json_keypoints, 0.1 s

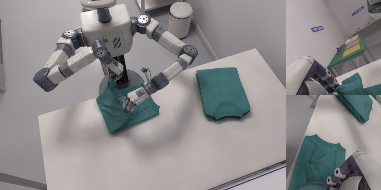R 368 -32 257, 6 -35 -94, 29 90 -32, 0, tips 13 39 125, 25 47 125, 4 50 125, -13 47 122, -28 49 109. L 566 -4 257, 9 -56 -82, -30 77 -56, 0, tips 14 -39 125, 20 -54 126, 4 -53 127, -13 -47 122, -28 -49 109. Base. Camera 1085 -11 1333, -45 9 -89, 26 97 -4
{"right": {"points": [361.3, 9.8, 369.0, 365.2, -41.1, 259.9, 371.0, -23.0, 253.6], "thumb": [12.9, 39.1, 124.7], "index": [24.9, 47.5, 124.8], "middle": [3.6, 50.5, 125.4], "ring": [-12.7, 47.4, 121.9], "little": [-27.8, 48.9, 108.7]}, "left": {"points": [555.0, 63.1, 355.3, 562.5, 3.4, 250.9, 568.5, -12.2, 262.3], "thumb": [14.4, -38.7, 124.8], "index": [20.5, -54.4, 126.1], "middle": [4.0, -53.5, 126.7], "ring": [-12.9, -47.2, 122.0], "little": [-27.9, -48.7, 109.4]}, "base": [0.0, 0.0, 0.000]}

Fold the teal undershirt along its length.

{"right": {"points": [356.7, 42.3, 352.1, 361.4, -13.4, 245.4, 367.2, 4.4, 238.3], "thumb": [17.7, 62.7, 115.2], "index": [19.5, 36.7, 120.4], "middle": [4.4, 43.6, 122.0], "ring": [-12.7, 47.7, 121.9], "little": [-27.7, 48.9, 108.8]}, "left": {"points": [551.2, 90.7, 340.5, 558.4, 30.2, 236.6, 564.4, 14.8, 247.9], "thumb": [17.9, -63.2, 114.6], "index": [19.8, -41.0, 120.8], "middle": [4.5, -45.0, 122.5], "ring": [-12.8, -47.7, 121.8], "little": [-27.8, -49.5, 109.4]}}
